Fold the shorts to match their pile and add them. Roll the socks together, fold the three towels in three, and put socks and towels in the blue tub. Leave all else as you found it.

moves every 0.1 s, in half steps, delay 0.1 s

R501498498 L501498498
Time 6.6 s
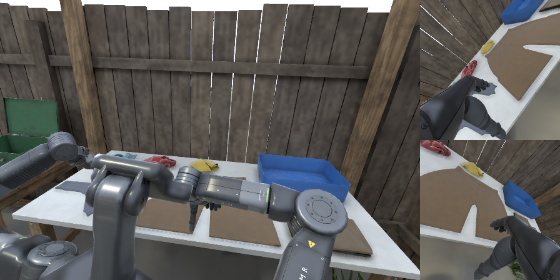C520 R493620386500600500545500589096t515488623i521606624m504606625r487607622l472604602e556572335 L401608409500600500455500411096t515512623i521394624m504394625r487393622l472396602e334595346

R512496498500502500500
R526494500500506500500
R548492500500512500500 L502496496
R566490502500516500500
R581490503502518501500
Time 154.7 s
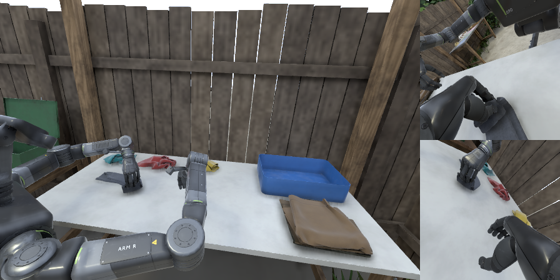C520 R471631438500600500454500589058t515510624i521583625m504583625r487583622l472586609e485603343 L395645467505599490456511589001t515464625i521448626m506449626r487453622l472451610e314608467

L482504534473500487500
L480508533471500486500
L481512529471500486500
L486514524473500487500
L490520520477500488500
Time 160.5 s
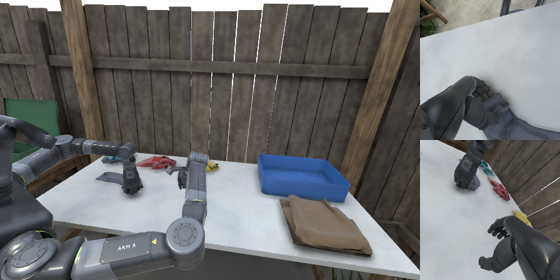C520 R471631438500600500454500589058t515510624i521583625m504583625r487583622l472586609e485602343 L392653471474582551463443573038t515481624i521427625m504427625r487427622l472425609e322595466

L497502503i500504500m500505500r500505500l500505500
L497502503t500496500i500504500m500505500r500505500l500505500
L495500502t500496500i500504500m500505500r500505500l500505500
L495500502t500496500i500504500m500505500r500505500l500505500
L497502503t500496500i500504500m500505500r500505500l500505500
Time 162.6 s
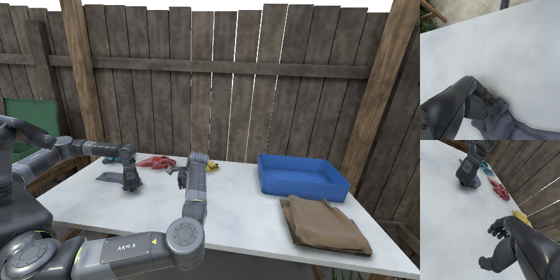C520 R471632438500600500454500589058t515510624i521583625m504583625r487583622l472586609e485602343 L390655474474582551463443573001t515465626i521448626m503449627r487453622l472451609e320597466

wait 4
L497494501495500496500
L497488501488500493500
L494482504480500490500
L492478508475498487500e481504503
L492476510471498486500
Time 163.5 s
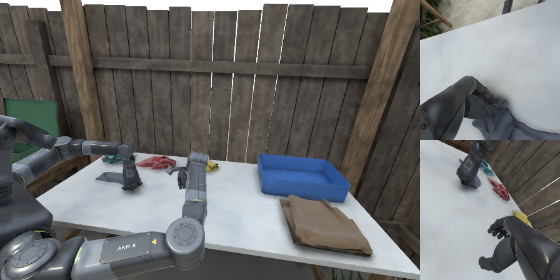C520 R471632438500600500454500589058t515510624i521583625m504583625r487583622l472586609e485603343 L390653474479588543460452578000t515464626i522449626m503450627r487453622l472451609e317598467

L491474511470498483500
L488474512470496483500
L489476517470496483500
L487476521468494482500
L486478524468494482500
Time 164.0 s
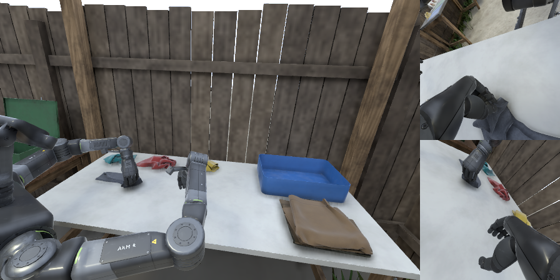C520 R471631438500600500454500589058t515510624i521583625m504583625r487583622l472586609e485603343 L389648476490597521454477586000t515463626i522448626m503450627r487453622l472451609e313601467

L482480527470494483500
L481484529470494483500
L481490529470492483500
L481498529472492484500
L481504529475492483500
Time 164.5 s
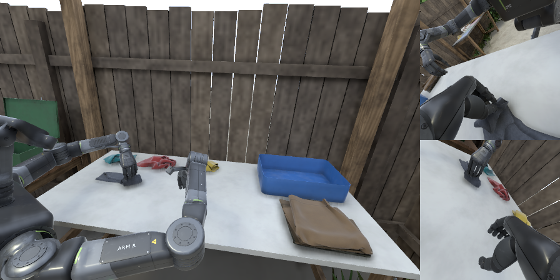C520 R471631438500600500454500589058t515510624i521583625m504583625r487583622l472586609e485603343 L386644482504600493448508585000t516463626i522448626m503450627r487453622l472451609e310606468

L480504528475492483500e504520500
L480508528476492484500
L483510525478492484500
L486516518479492487500
L489518515483492489500
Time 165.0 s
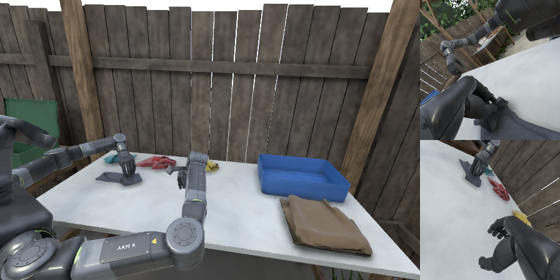C520 R471631438500600500454500589058t515510624i521583625m504583625r487583622l472586609e485602343 L382646489520594473445534577000t516462626i522448626m503450627r487453622l472451609e310612467

L492518510489494491500
L493514506492496492500
hold
L498502499498498499500
hold
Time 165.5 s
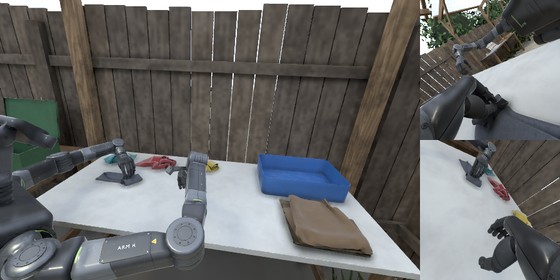C520 R471631438500600500454500589058t515510624i521583625m504583625r487583622l472586609e485602343 L380650492528589464445546570000t516462625i522448626m503450627r487453622l472451609e311617467

hold
hold
hold
hold
L500496496
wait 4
L498496499505500504500t501483494i498508497m502504497r500497500l499497501
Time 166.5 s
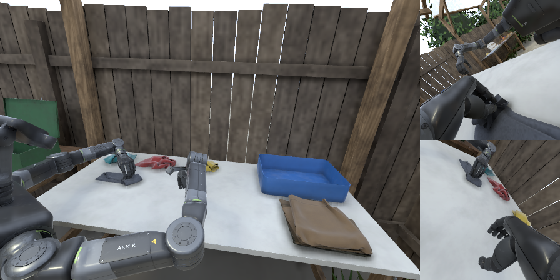C520 R471631438500600500454500589058t515510624i521583625m504583625r487583622l472586609e485602343 L380650491528589465444545570000t516462625i522448626m503450627r487453622l472451609e310617467

L496492500510500506500t500501498i499492501m501489499r499486502l497485503
L496488500517500511500t499523500i500474501m500474500r499470501l499470502
L496486500519500517500t499531500i499471500m500469499r500466500l501468499
L499480497525500519500t500528500i499479499m501476499r501476498
L502476496526500520500t500513499i499488498m501487498r501488498l502490498
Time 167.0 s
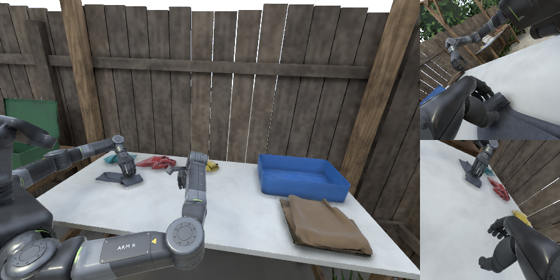C520 R471631438500600500454500589058t515510624i521583625m504583625r487583622l472586609e485602343 L380648492520595475441532574047t515484626i521423627m503422627r486421623l471419611e309614467

L503472493528500522500l501495499e496456500
L505470489526500522500e502454501
L505472487526500520500
L507478488526500520500
L514486486525500519500
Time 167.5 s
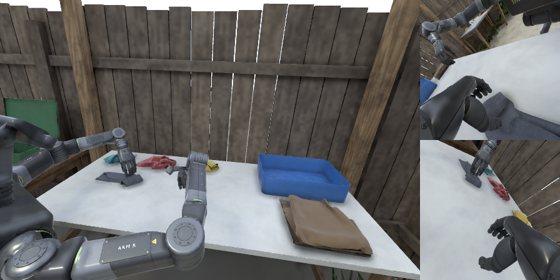C520 R471631438500600500454500589058t515510624i521583625m504583625r487583622l472586609e485603343 L380642491502600498438502578063t515492625i521415625m504414625r487414621l472412609e307604467

L522492483525500519500
L529496477523500518500
L537496474523500518500
L537496474523500518500
L537498474523500518500
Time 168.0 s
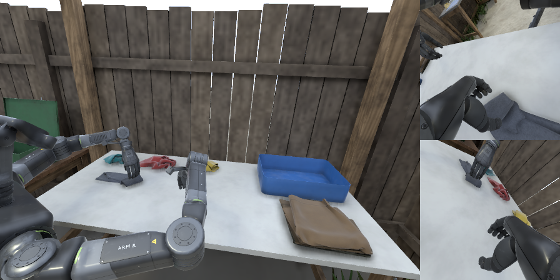C520 R471632438500600500454500589058t515510624i521583625m504583625r487583622l472586609e485603343 L387641488485597519439476576063t515492625i521415625m504414625r487414621l472412609e312598467

L530498480523500518500e543472490
L521500485523500518500
L511506489523500518500
L503518493522500516500
L502520496518502514500
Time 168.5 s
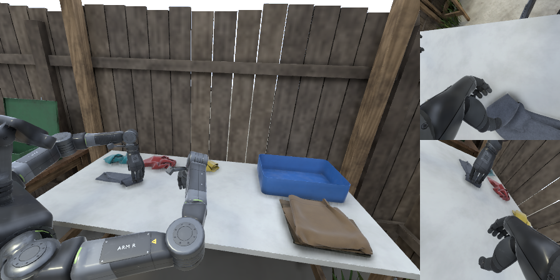C520 R471632438500600500454500589058t515510624i521583625m504583625r487583622l472586609e485602343 L392642484469588537445452568063t515492625i521415625m504414625r487414621l472412609e322591465

L499516497515502511500
L499508497
hold
hold
hold
hold
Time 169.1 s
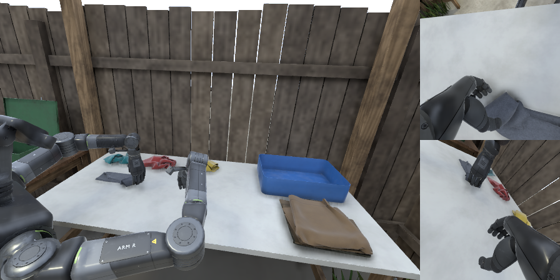C520 R471631438500600500454500589058t515510624i521583625m504583625r487583622l472586609e485602343 L392645485465582545449443564063t515492625i521415625m504414625r487414621l472412609e325591464

hold
L496500500
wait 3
L496502498498498499500
L496506500497498497500
L493514501493500495500
